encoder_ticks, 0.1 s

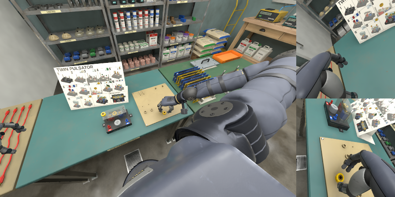R joints 40 101 -87 127 -122 11 -172, 316 -361 40, 1 0 -100, 83 56 1, 33, tips 15 23 124, 24 71 125, 6 71 126, -10 41 66, -21 40 59. L joints 56 66 -52 112 63 -66 26, 543 296 196, 2 1 -100, -96 28 -2, 75, tips 15 -2 124, 24 -91 126, 7 -92 126, -10 -41 66, -22 -39 59. Torso joints 719. Base. Head -39 51. Camera 109 -48 616, 49 -39 -78, -63 -78 0
2498,3199,1062,3498,656,2175,96,33,15,23,124,24,71,125,6,71,126,-10,41,66,-21,40,59,2683,2805,1452,3323,2768,1300,2347,75,15,-2,124,24,-91,126,7,-92,126,-10,-41,66,-22,-39,59,719,0,0,2048,1606,2628

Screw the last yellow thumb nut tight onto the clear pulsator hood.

2500,3198,1058,3499,651,2176,101,34,15,23,124,24,71,125,6,71,126,-10,41,66,-21,39,58,2683,2805,1452,3323,2768,1300,2347,75,15,-2,124,24,-91,125,7,-92,126,-10,-41,65,-21,-39,59,719,0,0,2048,1608,2628
